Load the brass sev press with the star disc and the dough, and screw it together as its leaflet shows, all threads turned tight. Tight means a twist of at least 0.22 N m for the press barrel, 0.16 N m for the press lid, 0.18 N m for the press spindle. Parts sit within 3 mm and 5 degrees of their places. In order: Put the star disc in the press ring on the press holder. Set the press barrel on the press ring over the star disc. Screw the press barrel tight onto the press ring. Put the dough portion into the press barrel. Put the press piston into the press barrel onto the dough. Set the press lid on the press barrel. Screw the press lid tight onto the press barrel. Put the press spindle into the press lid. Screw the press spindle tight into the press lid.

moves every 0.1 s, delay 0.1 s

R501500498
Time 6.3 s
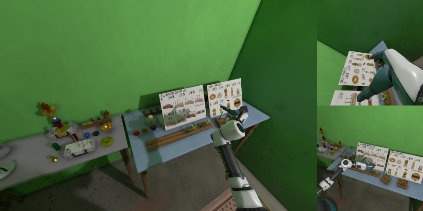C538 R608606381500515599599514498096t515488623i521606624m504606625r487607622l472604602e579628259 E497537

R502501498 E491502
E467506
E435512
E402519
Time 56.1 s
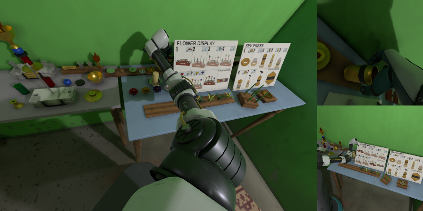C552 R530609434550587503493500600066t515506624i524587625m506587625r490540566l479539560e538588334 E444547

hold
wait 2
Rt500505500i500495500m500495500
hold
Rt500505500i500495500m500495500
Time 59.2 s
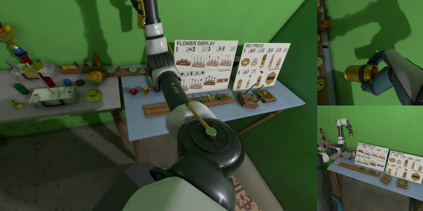C552 R486538414520588543415494552047t515515624i524577625m507576625r490542556l478541551e509562341 E444547

R487480489504489500500
R494489493
hold
hold
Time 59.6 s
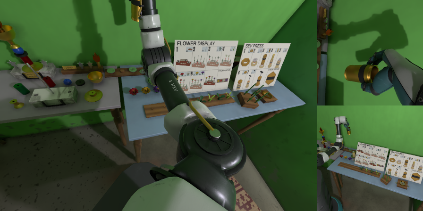C552 R481531412514586549409492540047t515515624i524577625m507576625r490542556l478541551e505558340 E444547

hold
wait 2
R499499496
hold
hold
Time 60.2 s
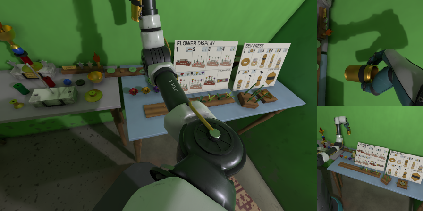C552 R481531412514586549409492540047t515515624i524577625m507576625r490542556l478541551e504558340 E444547

hold
hold
B499498498
B498494493
R502499497 B497489487
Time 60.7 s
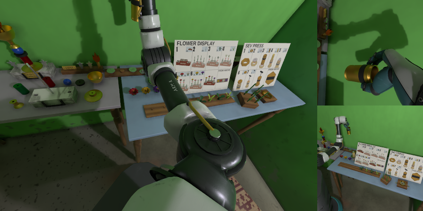C552 R481531412514586549409492540047t515515624i524577625m507576625r490542556l478541551e505558340 E444547

B495484481
B493480475
B491476471
B490472467
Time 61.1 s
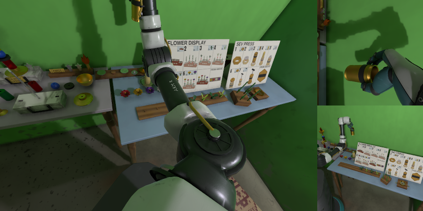C552 R482532412514586549409492540047t515515624i524577625m507576625r490542556l478541551e508558342 E444547

B489469462
B488466458
B486461453
B484458451
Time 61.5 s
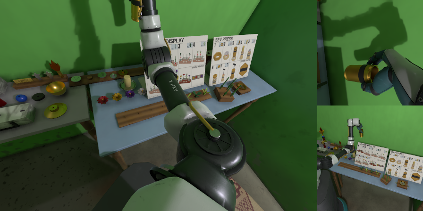C552 R481532411514586549409492541047t515515624i524577625m507576625r490542556l478541551e503558340 E444547

Rt501533492r500501500 B484458448
B484457446
B483454443
B482454443
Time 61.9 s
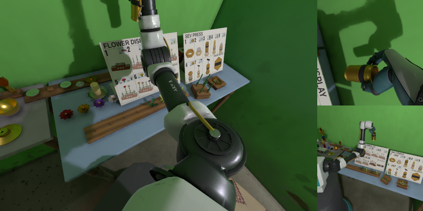C552 R481531411515586549409492540047t515515625i524577625m507576625r490543556l478541551e505558341 E444547

B482453443
B482454445
B482455445
B482455444
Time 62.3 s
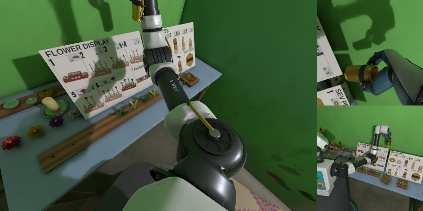C552 R483531412515586549409493540047t515515625i524577625m507576625r490543556l478541551e510557342 E444547

B483456446
B485457448
B486460450
B487462453
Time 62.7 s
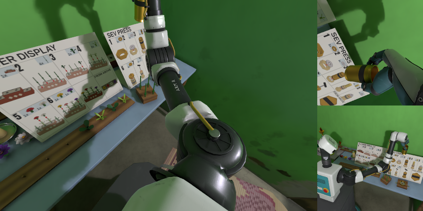C552 R485531413514586549409492540047t515515625i524577625m507576625r490543556l478541551e516557344 E444547

B485467456
B486469459
B489472466
B493475472
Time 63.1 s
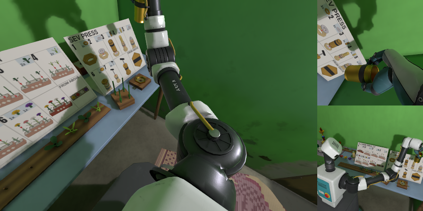C551 R485531417514586549409492540047t515515624i524577625m507576625r490543556l478541551e513558348 E444547

B495480477
B496485482
B497489487
B499494493
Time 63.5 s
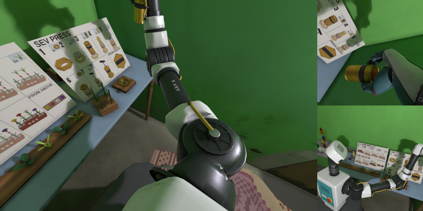C551 R484532417514586549409492540047t514515624i524577625m507576625r490543556l478541551e512558347 E444547

hold
hold
hold
hold
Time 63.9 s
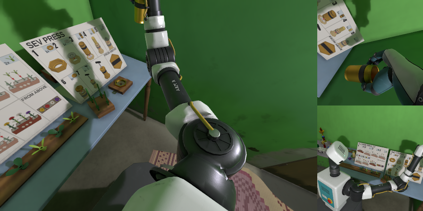C551 R484532417514586549409492540047t514515624i524577625m507576625r490543556l478541551e512558348 E444547

Rt503533491m499485496
hold
hold
hold
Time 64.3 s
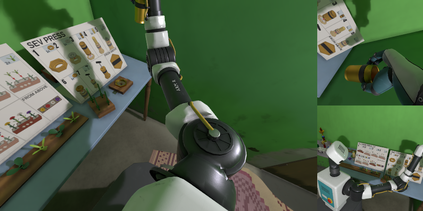C551 R484531417514586549409492540047t515515624i524577625m506576625r490543556l478541551e513558348 E444547

hold
hold
Re492498496
R502502499e495498495
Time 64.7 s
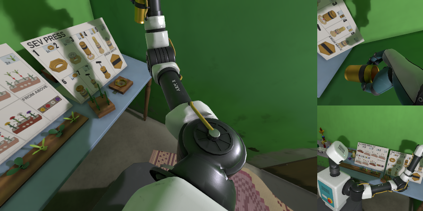C551 R484532417514586549409492540047t515515624i524577625m506576625r490543556l478541551e512558348 E444547

Re498497495
R503504500e499497494
Re501495494
Re502494493
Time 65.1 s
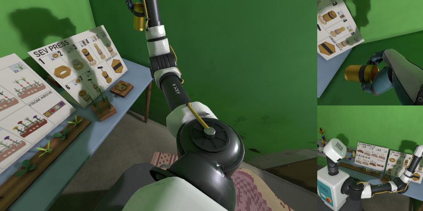C550 R482538419514586549409492540047t515515624i524577625m506576625r490543556l478541551e514564349 E444547

Re502493493
R502502500e502493492
Re502492492
Re501492492
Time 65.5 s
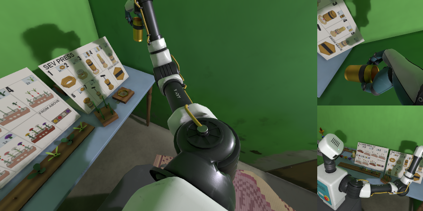C549 R478548421514586549409492540047t515515624i524577625m506576625r490543556l478541551e516571350 E444547

Re501492493
Re499492493
R503500500e497492494
Re495494494
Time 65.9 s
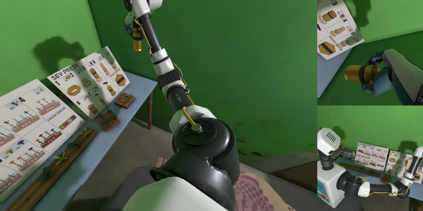C548 R474557424514586549408492540047t515515624i524577625m506576625r490543556l478541551e520577350 E444547

Re492496495
hold
R503500499e487499497
hold
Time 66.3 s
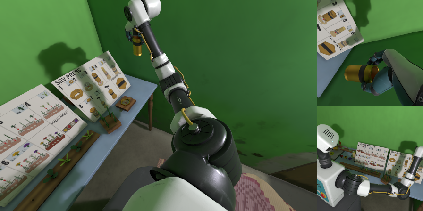C548 R473561424514586549408492539047t515515624i524577625m506576625r490543556l478541551e522579349 E444547

hold
hold
hold
R503500500
R502502499500499500500
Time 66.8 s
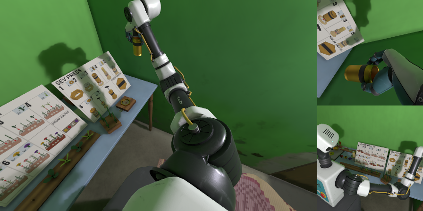C548 R473562424514586549408492539047t515515624i524577625m506576625r490543556l478541551e522579349 E444547

R497513494498491497500
R492525488495482494500
R487538483493474492500
R484545479493469492500
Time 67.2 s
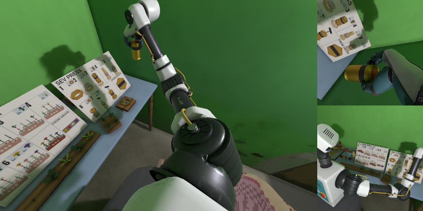C548 R471566422512587548404498528047t515515624i524577625m506576625r490543556l478541551e523580349 E444547

R482550476493466494500
R482553474494464495500
R483553474495465498500
R483554473497465500500
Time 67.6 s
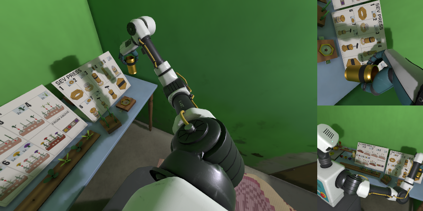C548 R461589412498591542403509477047t515515624i524577625m506576625r490543556l478541551e526585347 E444547

R485554473498466503500
R487553473499468505500
R489550475500471507500
R491547478501475508500
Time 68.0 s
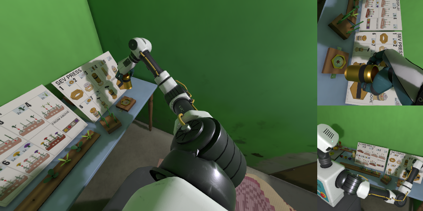C548 R454610400476591535424505436047t515515624i524577625m506576625r490543556l478541551e528592344 E444547

R493544482502480507500
R496539486502485506500
R498531492501491504500
R500524496501496502500t501532491m501484495
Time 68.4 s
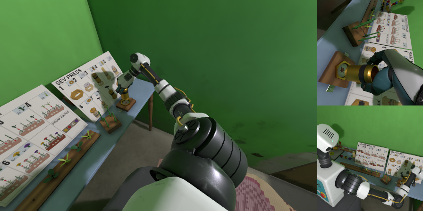C548 R450627394460587529443500418047t515515624i524577625m506576625r490543556l478541551e529598340 E444547

R501515498
R502507499
R503502500
hold
